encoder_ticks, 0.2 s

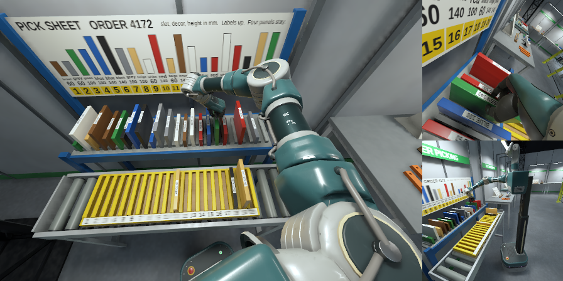R joints 90 30 -118 60 -102 92 -33, 633 -315 1035, 11 -3 -99, -39 -92 -1, 5, tips 15 31 124, 16 59 125, 6 43 73, -10 40 65, -21 39 59. Torso joints 861. Base. Head -26 52. Camera 123 -37 1575, 55 -27 -79, -44 -90 0
3078,2388,702,2730,892,3098,1677,5,15,31,124,16,59,125,6,43,73,-10,40,65,-21,39,59,861,0,0,2048,1752,2641

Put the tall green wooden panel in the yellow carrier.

3083,2391,702,2737,892,3102,1678,0,20,69,105,24,24,105,6,43,70,-10,40,62,-21,39,57,862,0,0,2048,1753,2639
